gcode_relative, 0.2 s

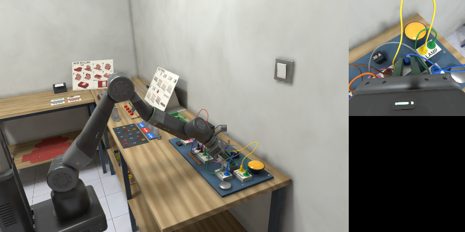R 725 -269 851, 55 -39 -74, -58 -81 0, 20. Base. Camera 52 -1012 1483, 44 81 -38, 87 -49 -6

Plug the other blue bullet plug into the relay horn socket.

G91 G1 X-10.3 Y8.0 Z13.5 A0.1 B0.3 C0.0 S19.6
